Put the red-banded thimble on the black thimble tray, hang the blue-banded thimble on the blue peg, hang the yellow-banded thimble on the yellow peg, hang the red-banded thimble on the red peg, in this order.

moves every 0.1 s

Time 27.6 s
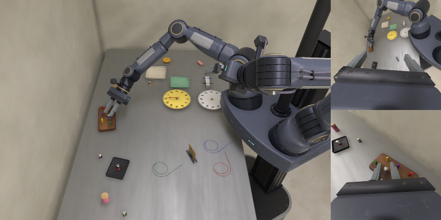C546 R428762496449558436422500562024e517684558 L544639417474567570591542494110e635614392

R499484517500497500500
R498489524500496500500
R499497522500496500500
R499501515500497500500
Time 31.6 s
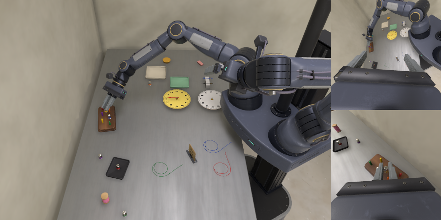C546 R423758501452557434419500559014e516684556 L544638417474567570591542494110e635614392

R494489474500509500500
R493496471500509500500
R494500476501508501500
R497501484500506501500
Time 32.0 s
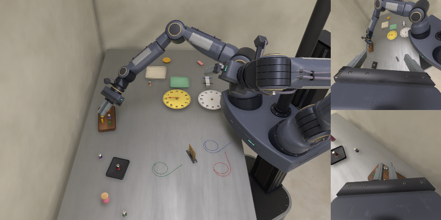C546 R420757490444557441427500569014e514680551 L543639417474567570591542494110e635614392

R499500491
R500499497500501500500
hold
R501498500
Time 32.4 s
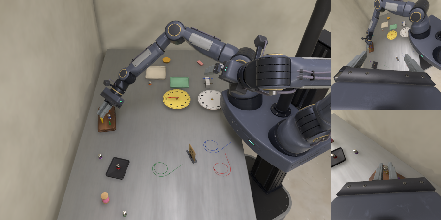C546 R420758489443557441429500570014e513680550 L544639417474567570591542494110e635614392

hold
hold
hold
hold
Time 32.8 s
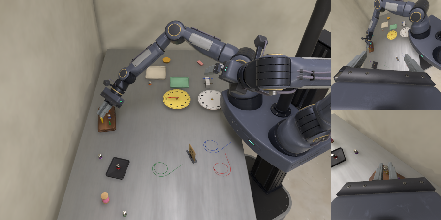C546 R420757489443557441429500570014e513680550 L544639417473567570591542494110e635614392

hold
hold
hold
hold
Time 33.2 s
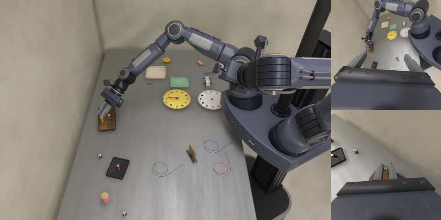C546 R420757489443557441428500570014e513680550 L544639417474567570591542494110e635614392

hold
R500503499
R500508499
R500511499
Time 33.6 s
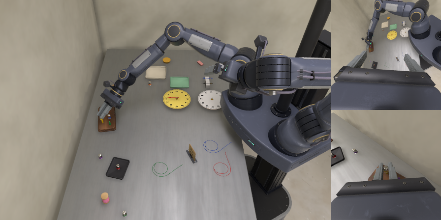C546 R419760489443557441428500570014e513682550 L544639417473567570591542494110e635614392

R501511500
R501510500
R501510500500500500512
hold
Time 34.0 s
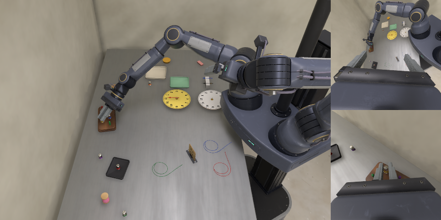C546 R419765489443557441428500570014e512686550 L544639417473567570591542494110e635614392

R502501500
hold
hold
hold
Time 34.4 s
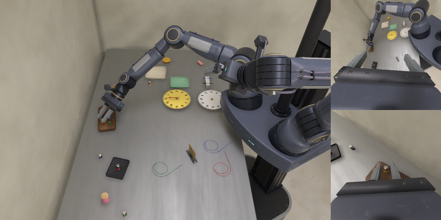C546 R419765489443557441428500570026e512687550 L544638417473567570591542494110e635614392

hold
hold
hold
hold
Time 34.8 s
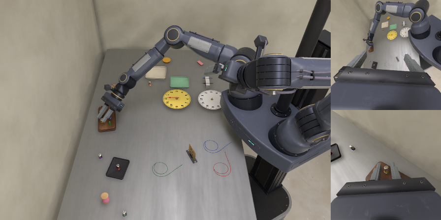C546 R419765489443557441428500570026e512686550 L544639417474567570591542494110e635614392

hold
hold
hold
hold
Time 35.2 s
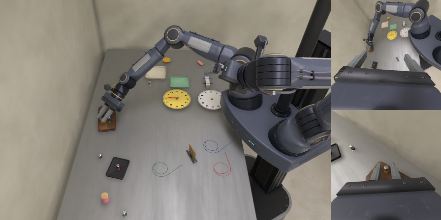C546 R419765489443557441428500570026e512686550 L544639417474567570591542494110e635614392

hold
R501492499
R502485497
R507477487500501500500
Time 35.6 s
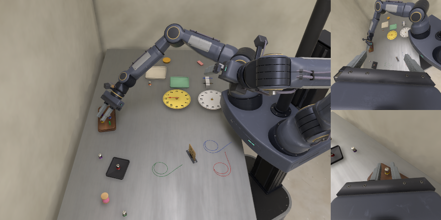C546 R420761488443557441429500570026e512684550 L544639417474567570591542494110e635614392

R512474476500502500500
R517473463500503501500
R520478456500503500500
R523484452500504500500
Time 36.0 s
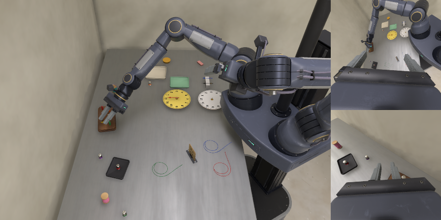C546 R427751472440557444432500573026e513674546 L544639417474567570591542494110e635614392

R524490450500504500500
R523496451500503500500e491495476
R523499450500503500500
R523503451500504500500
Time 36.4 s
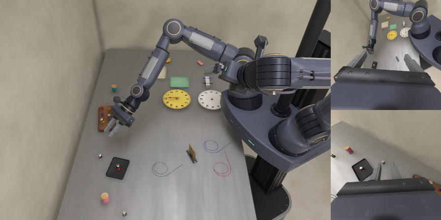C546 R436750452437557447436500577026e509671537 L544639417474567570591542494110e635614392

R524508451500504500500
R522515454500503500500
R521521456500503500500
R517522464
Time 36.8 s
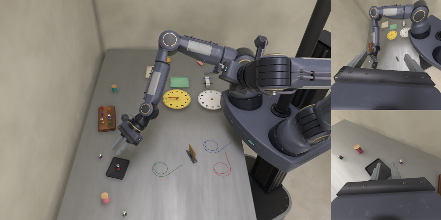C546 R445757433435557450439500580026e505678525 L544639416473567570591542494110e635614392

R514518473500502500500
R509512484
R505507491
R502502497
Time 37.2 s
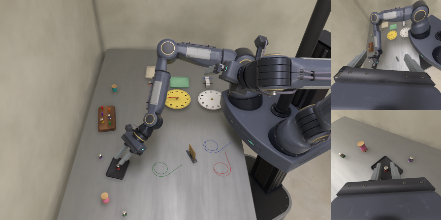C546 R448762426434558451441500580026e503685518 L544639416473567570591542494110e635614392

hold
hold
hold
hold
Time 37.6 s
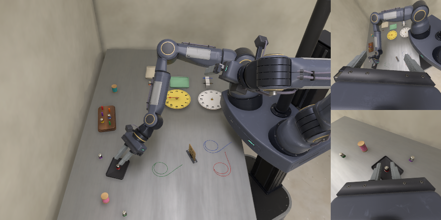C546 R448762426434558451441500580026e503685518 L544639416473567570591542494110e635614392

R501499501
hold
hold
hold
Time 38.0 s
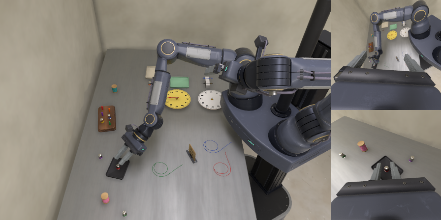C546 R448762426434558451441500580026e503685518 L544639416473567570591542494110e635614392

hold
hold
hold
hold
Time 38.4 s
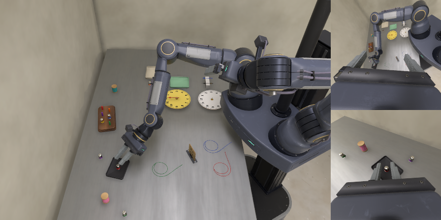C546 R448762426434558451441500580026e503685518 L544639416473567570591542494110e635614392

hold
hold
R499503499
R497508498
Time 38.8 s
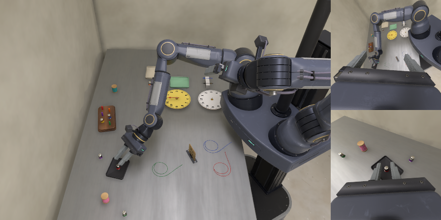C546 R448763426434558451440500580026e503685518 L544638416473567570591542494110e635614392

R495515497
R494518496500501501500
R494516496
R496511497
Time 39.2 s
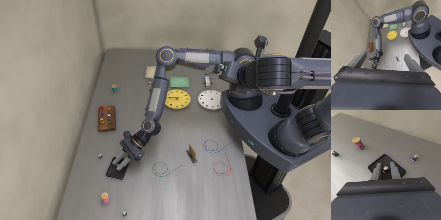C546 R445770424434557452441500581026e502692515 L544639416473567570591542495110e635614392

R499505499
hold
hold
R501499500500500500485
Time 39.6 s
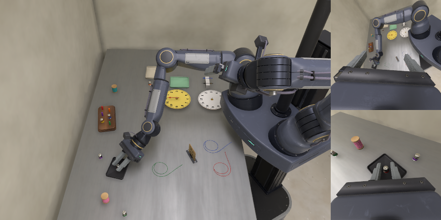C546 R445771424434557452441500581026e502694515 L544639416473567570591542494110e635614392

hold
hold
hold
hold
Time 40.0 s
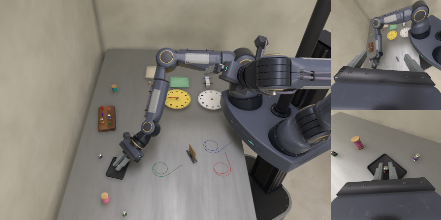C546 R445771424434557452441500581015e502694515 L544639416473567570591542494110e635614392

hold
R501493501
R500485502
R497476511500501500500
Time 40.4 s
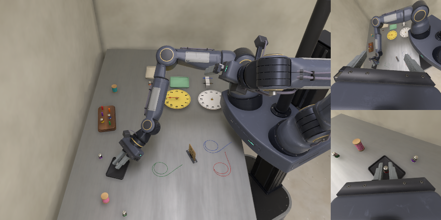C546 R445767425433557452441500581015e502691515 L544639416473567570591542494110e635614392

R493470522500503500500
R489468535500505500500
R487469542500505500500
R485475546500506500500
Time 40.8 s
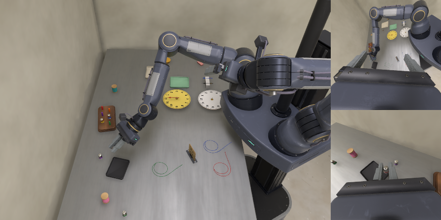C546 R440755439431557456447500585015e504679524 L544638417474567570591542494110e635614392

R484481548500507500500
R483487552500507500500
R483491553500507500500
R483495552500507500500
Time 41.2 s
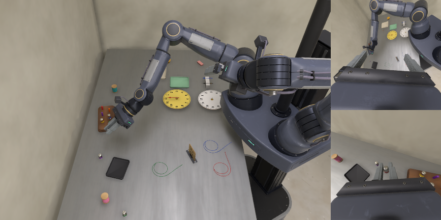C546 R432750461426557464456500590015e509672536 L544638417474567570591542494110e635614392

R482497553500507500500
R483499553500507500500
R483502553501507500500
R483505554501508500500
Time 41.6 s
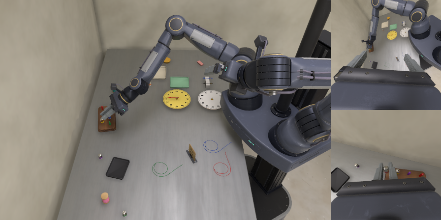C546 R424751483423558472465500594015e513671545 L544638417473567570591542494110e635614392

R484508552500507500500
R484511550500507501500
R484514549500507501500
R488514541500506500500
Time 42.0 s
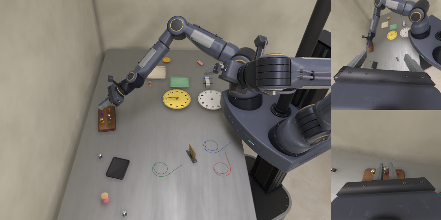C546 R417756504421557479475500597015e515676552 L544639417473567570591542494110e635614392

R491511531500504500500
R495507520500503500500
R498503511
R500500504
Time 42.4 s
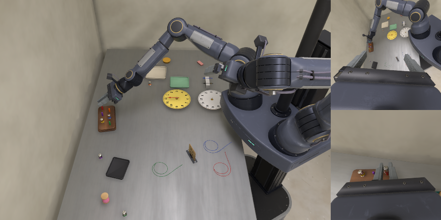C546 R414759512420557482478500598015e516679554 L544639417473567570591542494110e635614392

hold
hold
hold
hold
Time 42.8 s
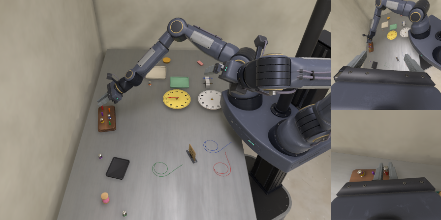C546 R414759512420557482478500598015e516679555 L544639417474567570591542494110e635614392

hold
R501498499
hold
hold
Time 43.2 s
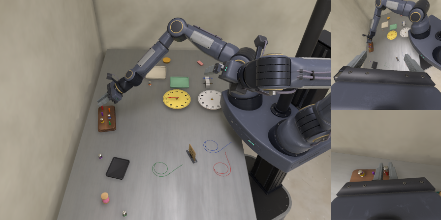C546 R414759512420557482478500598015e516679554 L544639417474567570591542494110e635614392

hold
hold
hold
hold
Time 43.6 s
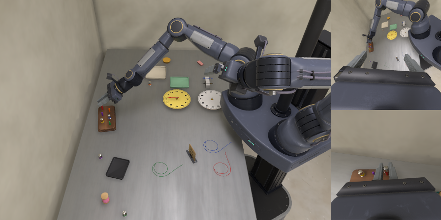C546 R414759512420557482478500598015e516679554 L544639417474567570591542494110e635614392

hold
hold
hold
R502503500
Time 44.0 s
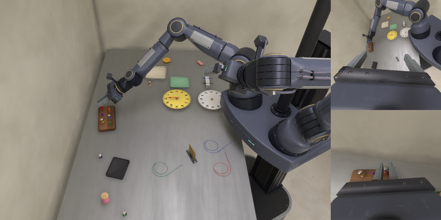C546 R414759512420557482478500598015e516679554 L544639417474567570591542494110e635614392

R502507500
R502511500
R502511499
R501510499
